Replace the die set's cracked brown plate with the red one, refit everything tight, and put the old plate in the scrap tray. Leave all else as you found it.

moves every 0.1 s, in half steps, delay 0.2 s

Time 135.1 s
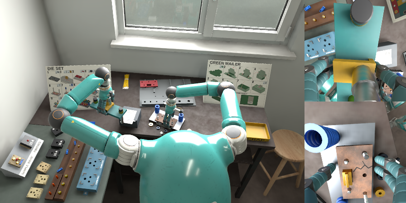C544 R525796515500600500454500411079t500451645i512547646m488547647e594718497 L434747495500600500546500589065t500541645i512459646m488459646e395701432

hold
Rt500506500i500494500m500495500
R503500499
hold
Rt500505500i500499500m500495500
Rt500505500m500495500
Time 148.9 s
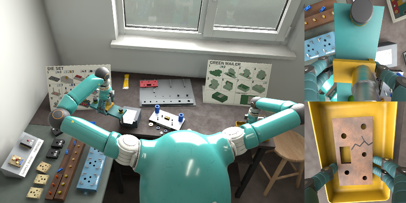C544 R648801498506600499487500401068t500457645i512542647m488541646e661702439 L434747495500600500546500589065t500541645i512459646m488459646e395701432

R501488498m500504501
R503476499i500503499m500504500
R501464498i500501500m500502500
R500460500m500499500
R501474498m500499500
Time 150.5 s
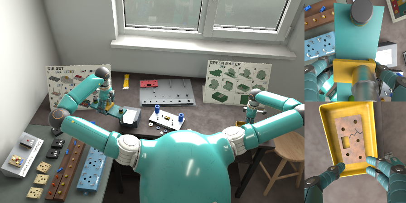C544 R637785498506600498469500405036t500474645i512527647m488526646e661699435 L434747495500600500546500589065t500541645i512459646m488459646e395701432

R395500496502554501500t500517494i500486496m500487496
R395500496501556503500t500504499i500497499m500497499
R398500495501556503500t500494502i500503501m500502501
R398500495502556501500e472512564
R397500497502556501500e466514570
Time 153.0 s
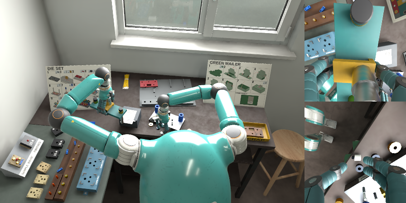C544 R512794494500600499456501590031t500475645i512524646m488523646e585722497 L434747495500600500546500589065t500541645i512459646m488459646e395701432

hold
hold
R500508500
R500518500
R500524500499502502500e496508500
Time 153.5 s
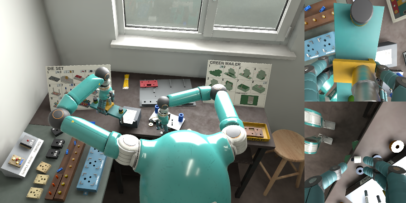C544 R511795494500600500457500590031t500475645i512524646m488523646e585723497 L434747495500600500546500589065t500541645i512459646m488459646e395701432

R500524500
R500522500
R500518500
R500510500
hold
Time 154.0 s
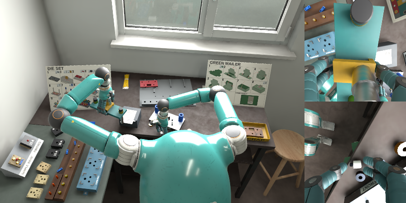C544 R511802494499600500458500591031t500475645i512524646m488523646e584726497 L434747495500600500546500589065t500541645i512459646m488459646e395701432

R501500498m500501501
hold
Rt500504500i500497500m500497500
Rt500505500i500496500m500496500
Rt500505500i500496500m500495500
Rt500505500i500496500m500496500
Rt500505500i500496500m500496500
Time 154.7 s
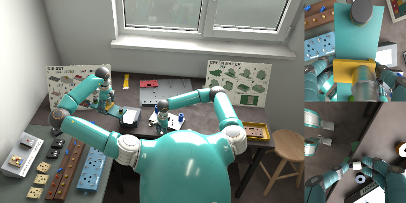C544 R511802494499600500458500591024t500479645i512520646m488521646e584726497 L434747495500600500546500589065t500541645i512459646m488459646e395701432

Rt500505500i500496500m500496500
Rt500499500i500501500m500495500
Rt500503498i500498499m500498499
Rt500507497i500495498m500497498
Rt500509497i500494498m500496498
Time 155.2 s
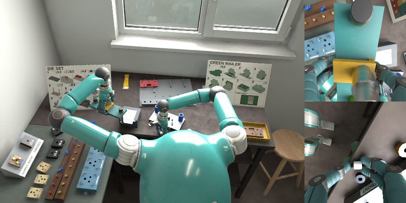C544 R511802494499600500458500591020t500481646i512519646m488518647e584726497 L434747495500600500546500589065t500541645i512459646m488459646e395701432

hold
Rm500495499
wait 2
R500488500
R500470500
R500444500
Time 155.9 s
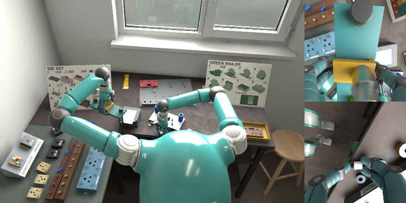C544 R511800494499600500458500591018t500483645i512518646m488518646e584726497 L434747495500600500546500589065t500541645i512459646m488459646e395701432

R502424501500496500500
R505414509500472500500
R511416524500446500500
R521440548500426500500e520464498
R530468572500414500500
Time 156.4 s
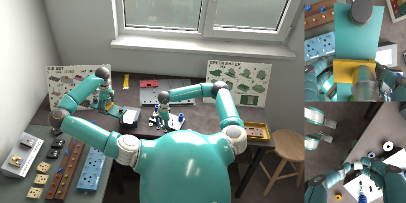C544 R513780498499600500436500576018t500483645i512518646m488518646e587716497 L434747495500600500546500589065t500541645i512459646m488459646e395701432

R537488587500406500500
R539496591500406500500
R539500591500406500500
R538500588502406501500e509506499
R537500587502406501500
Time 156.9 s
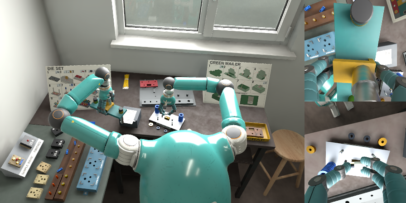C544 R521778519499600499401499511018t500483645i512518646m488518646e593715497 L434747495500600500546500589065t500541645i512459646m488459646e395701432

R537500587502406501500
R537502587502406501500e487504501
R537500586502410501500
R531498570502426501500
R521500548502446501500
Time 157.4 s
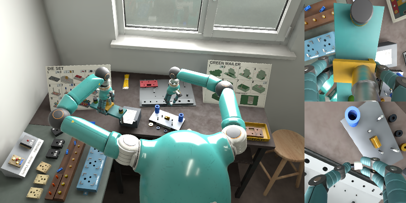C544 R531778543499600499426499433018t500483645i512518646m488518646e591717497 L434747495500600500546500589065t500541645i512459646m488459646e395701432

R512498527503470499500
R503498508501488498500
hold
R501500498
hold
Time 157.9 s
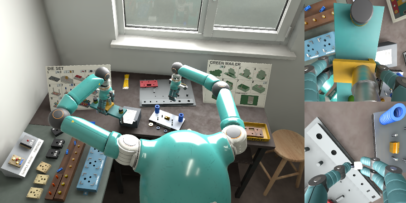C544 R534778550500600499446499416018t500483645i512518646m488518646e587718497 L434747495500600500546500589065t500541645i512459646m488459646e395701432

hold
hold
R503500499
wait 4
R503500497 B501500501
R508500497502502501500 B501500503
R513500495 B502501504
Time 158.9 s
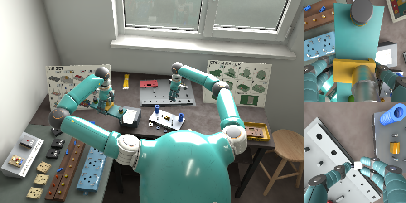C544 R534778550500600499446499416018t500483645i512518646m488518646e588718498 L434747495500600500546500589065t500541645i512459646m488459646e395701432

R517498492500502500500 B503501506
R519498491 B504501507
R522500490500504500500 B504501509
R527498488500504500500 B505501510
R530498487500504500500 B506501511
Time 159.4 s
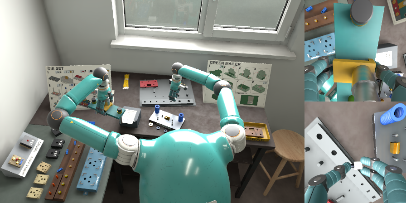C544 R534778550500600500446500416018t500483645i512518646m488518646e591718500 L431747494500600500544500590065t500541645i512459646m488459646e393701431

R534500485500506500500 B507502513
R536500484497506501500e544492492 B507502515
R539498484497506501500 B508502516
R543498481500506500500 B509502516
R547500479500508500500 B509503518
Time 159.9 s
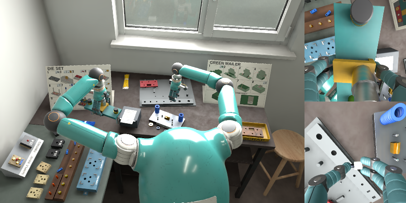C544 R534778550499600499446499416018t500483645i512518646m488518646e595716506 L425748493500600500540500592065t500541645i512459646m488459646e390701427

R548500478500508500500 B509503519
R549498477500508500500t500506498m500494498 B510503520
R553498475500508500500 B511503521
R555500477500508500500 B511503522
R557500476498508499500 B511503522
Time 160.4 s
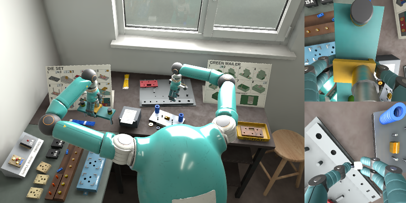C544 R534778550500600500446500416018t500483645i512518646m488518646e599715512 L416747490500600500534500594065t500541645i512459646m488459646e385701422

R559498474498508499500e553486480 B511503522
R561498473500510500500 B512503523
R561500474500510500500 B512503524
R561500472499510502500 B513503525
R561498471499510502500 B513503525
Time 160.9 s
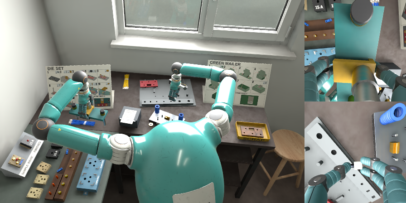C544 R534778550500600500446500416018t500483645i512518646m488518646e601713519 L406747486500600500526500597065t500541645i512459646m488459646e381701416

R562498472500510500500 B512503525
R565500473498510499500 B512504525
R564500473498508499500 B513504525
R563500473500510500500 B513504525
R562500473500510500500 B512503525
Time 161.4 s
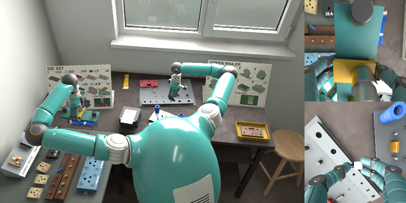C544 R533778550500600500446499416018t500483645i512518646m488518646e603710524 L394747480500600500516500599065t500541645i512459646m488459646e376701408

R563498474500510500500 B512503524
R562498473500508500500 B512503524
R559500475500508500500 B512503523
R557500476499508499500 B512503523
R555498477499510499500 B511503522
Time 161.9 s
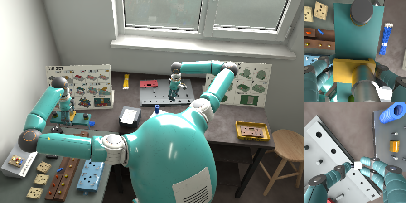C544 R533778550500600500447500415018t500483645i512518646m488518646e602705526 L384747474500600500507500600065t500541645i512459646m488459646e373701400

R554498476499508501500 B511503521
R553500475498508501500 B510503520
R550500479500508500500 B510503520
R547500482500508500500 B509502519
R546500481500506500500 B509502517
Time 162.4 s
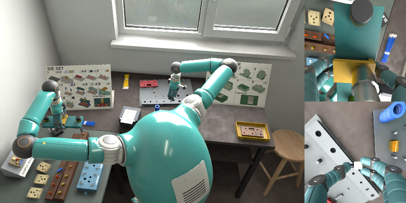C544 R532778550500600499446499416018t500483645i512518646m488518646e600700527 L376747468500600500499500600065t500541645i512459646m488459646e370701394

R544500481500506500500 B508502516
R538498484500506500500 B508502515
R534498485500506500500 B507502514
R532500487 B506502512
R531500488500504500500e519494472 B505502511
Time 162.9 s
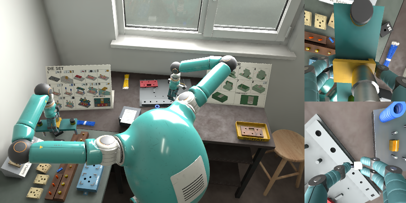C544 R532778550500600500447500416018t500483645i512518646m488518646e598695525 L369747463500600500493500600065t500541645i512459646m488459646e369701388

R526500489500504500500 B505501510
R520500491 B504501508
R517500493500502500500 B504501507
R516500495 B503501505
R511500495500502500500 B502500504
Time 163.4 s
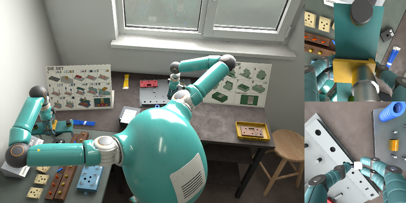C544 R531778550500600500447500415018t500483645i512518646m488518646e596693524 L366747460500600500489500599065t500541645i512459646m488459646e368701385

R506500498
R504500500
hold
hold
hold
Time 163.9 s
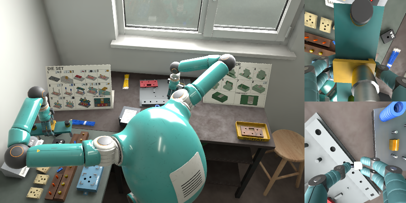C544 R532778550500600500447500415018t500483645i512518646m488518646e596692523 L365747459500600500489500599065t500541645i512459646m488459646e368701385

hold
R502502515500496500500
R501506535500490500500
R502512563500484500500
R503514583500478500500
R505516597500474500500
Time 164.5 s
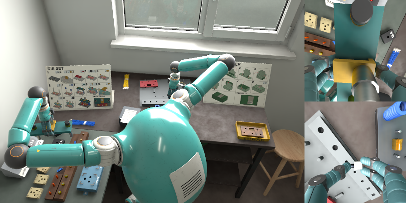C544 R532779555500600500451500413018t500483645i512518646m488518646e594694527 L365747459500600500489500599065t500541645i512459646m488459646e368701385

R505518604501472502500
R503518605501472502500
R503518605502472499500
R503520605502472499500
R503522605503472501500
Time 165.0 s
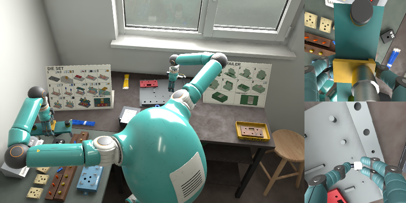C544 R532783582499600499474499404018t500483645i512518646m488518646e585700539 L365747459500600500489500599065t500541645i512459646m488459646e368701385

R504524599503472501500
R503526590502474499500
R503522567502480499500
R503516546501488502500
R502506522503494501500 Lt500454482m500541487
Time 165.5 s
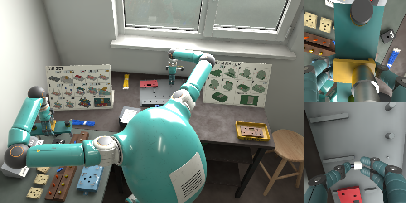C544 R533790608500600499498499400018t500483645i512518646m488518646e572710550 L365747459500600500489500599065t500541645i512459646m488459646e368701385

hold
hold
hold
R503510501e494498502 Le500498500
R502522503
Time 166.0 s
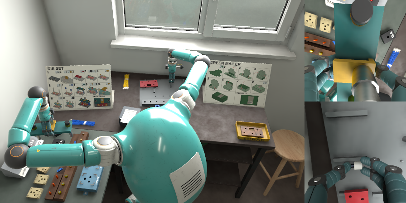C544 R533791612500600500502500400018t500483645i512518646m488518646e570712551 L365747459500600500489500599065t500541645i512459646m488459646e368701385

R501524502
R502520499
R502514499
R500514500
hold
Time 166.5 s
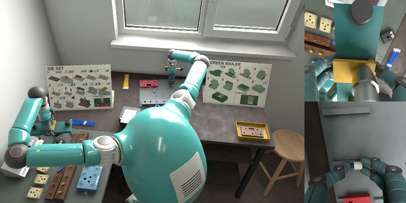C544 R533796612500600500502500400018t500483645i512518646m488518646e569713552 L365747459500600500489500599065t500541645i512459646m488459646e368701385

R503502501
hold
hold
R500500500
R498502501
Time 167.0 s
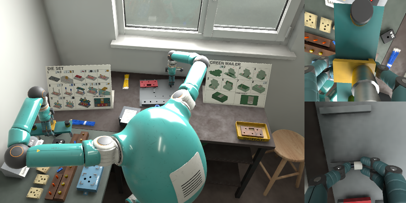C544 R533797613500600500502500400018t500483645i512518646m488518646e569714552 L365747459500600500489500599065t500541645i512459646m488459646e368701385

hold
R502500499498500501500
hold
hold
Rt500504499i500495499m500495498
Rt500501500i500498500m500498500
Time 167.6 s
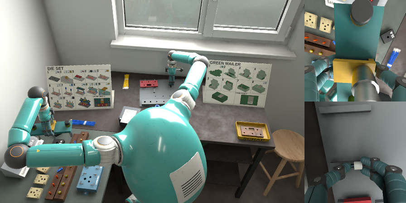C544 R533797613499600499502499400018t500483645i512518646m488518646e569714552 L365747459500600500489500599065t500541645i512459646m488459646e368701385

Rt500499500i500501500m500501500
R500502500t500498500i500502500m500502500
Rt500497500i500504500m500504500
Rt500496500
Rm500503500
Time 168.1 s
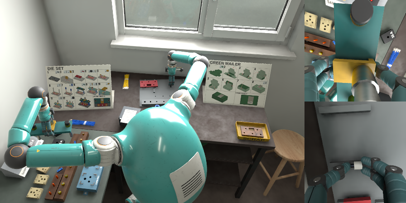C544 R533797613499600499502499400021t500482645i512520647m488520646e569714552 L365747459500600500489500599065t500541645i512459646m488459646e368701385

Rt500496500i500500499m500501500
hold
Ri500499500m500499500
hold
hold
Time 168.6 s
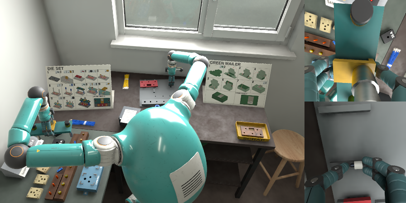C544 R532798613499600499502499400027t500478645i512522646m488523646e569714552 L365747459500600500489500599065t500541645i512459646m488459646e368701385

hold
R502498499t500499501
R502494499
R501486502
R501480502t500499500i500501500m500501500
R502476499504494500500
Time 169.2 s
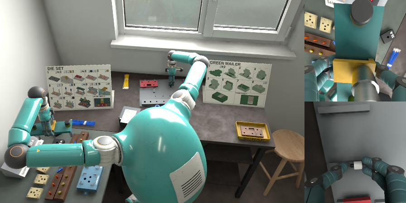C544 R532797612499600499502499400028t500477646i512522646m488522646e569713552 L365747459500600500489500599065t500541645i512459646m488459646e368701385

R502474496512484500500
R502478496522472498500
R502484496531460497500
R503490493540446491500
R504494491545438485500
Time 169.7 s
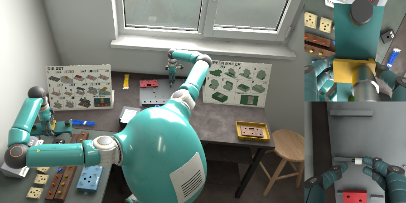C544 R533791612500599511517511402030t500476646i512522646m488523646e576708548 L365747459500600500489500599065t500541645i512459646m488459646e368701385

R501498490550434478500
R501500490551436472500
R502502492551438468500
R503504493550442463500
R500506493551448458500
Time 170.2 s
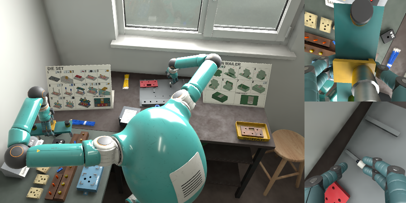C544 R533789611500585553570538439030t500476646i512522646m488523646e585703540 L365747459500600500489500599065t500541645i512459646m488459646e368701385

R501506494551452453500
R500506496548458453500
R500506496543466456500
R500506496534478464500
R499504498526486474500
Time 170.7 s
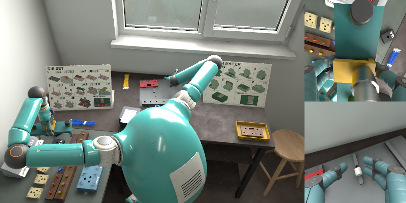C544 R533791610498554584598517491030t500476646i512522646m488523646e584708542 L365747459500600500489500599065t500541645i512459646m488459646e368701385

R500500500515492486500
hold
hold
hold
R502510499e490498506
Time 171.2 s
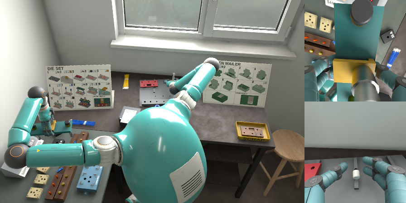C544 R533791610498541591600501502030t500476646i512522646m488523646e582712544 L365747459500600500489500599065t500541645i512459646m488459646e368701385

R502520499500498500500e493504507
R500524500
R504528500499498498500
R502524499
R502520499
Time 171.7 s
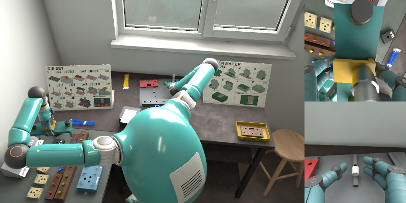C544 R533796610497541591600500503030t500476646i512522646m488523646e581714545 L365747459500600500489500599065t500541645i512459646m488459646e368701385

R502512499
hold
hold
Rt500505500i500496500m500496500
hold
Rt500505500i500496500m500495500
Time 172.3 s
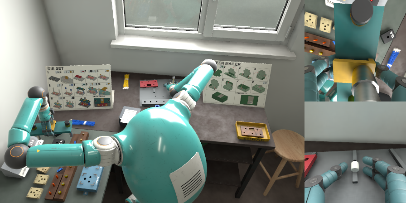C544 R533799610497541591600500503028t500477646i512522646m488522646e580716546 L365747459500600500489500599065t500541645i512459646m488459646e368701385

Rt500505500i500496500m500495500
Rt500505500i500496500m500495500
Rt500505500i500496500m500495500
Rt500505500i500496500m500494500
Rt500505500i500496500m500494500
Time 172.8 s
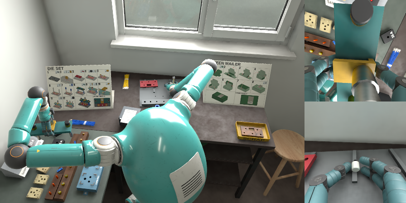C544 R533798609497541591600500503014t500485646i512516646m488517647e580716546 L365747459500600500489500599065t500541645i512459646m488459646e368701385

Rt500505500i500495500m500494499
Rt500500499i500495500m500499499
Rt500502499i500499500m500497499
Rt500507497i500498499m500493498
Rt500512495i500495497m500490496
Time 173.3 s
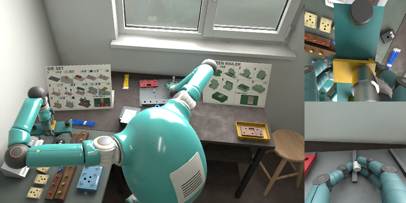C544 R533798610497541591600500503009t500488646i512511647m488515647e580716546 L365747459500600500489500599065t500541645i512459646m488459646e368701385

Rt500514494i500491496m500487496
Rm500487495
hold
hold
Ri500494498
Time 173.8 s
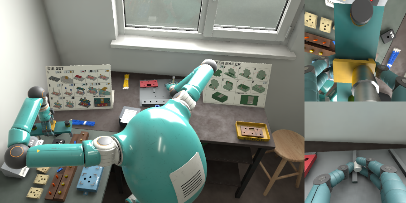C544 R533798610497541591600500503004t500490645i512509645m488514647e580716546 L365747459500600500489500599065t500541645i512459646m488459646e368701385

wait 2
R501498502
R501492502
R500484500t500510496i500496499m500488496
R500476500499500503500t500508497i500498499m500490496
R498468501495502508500
R497466502490508514500
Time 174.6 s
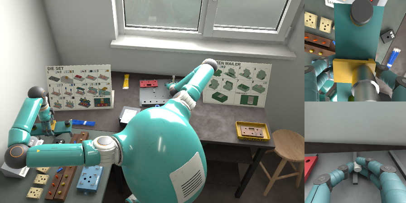C544 R533796610497542591600501503005t500490645i512509646m488514647e581714545 L365747459500600500489500599065t500541645i512459646m488459646e368701385

R488470503479514523500t500509496
R477474505468522535500
R465480508459532543500
R455486512452540547500
R445492514449548547500
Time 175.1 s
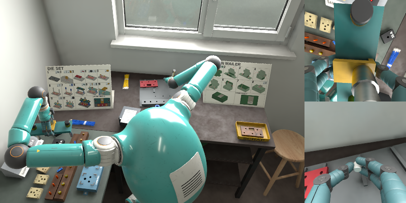C544 R527788611498564577594528479005t500490645i512509645m488514647e583706542 L365747459500600500489500599065t500541645i512459646m488459646e368701385

R438494514448554545500
R432498513447558539500
R430500514446562534500t500510496i500497499m500489496e428522544
R428502513447564529500t500509496i500498499m500490496e414524548
R428504513449564521500
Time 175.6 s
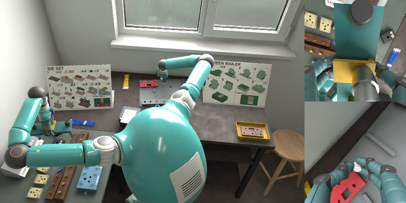C544 R511788614499590543559535428005t500490645i512509645m488514647e571710551 L365747459500600500489500599065t500541645i512459646m488459646e368701385

R432508513454560513500
R436502515460556509500
R454506510469544503500
R468504506479530501500
R486502504491516501500
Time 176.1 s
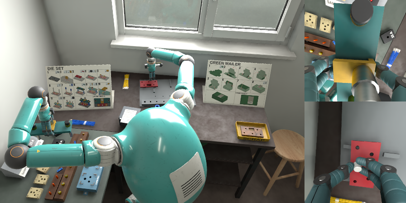C544 R493789616500600504511504401005t500490645i512509645m488515647e544719560 L365747459500600500488500599065t500541645i512459646m488459646e368702385

hold
R503500501
R503500501500500500500
hold
hold
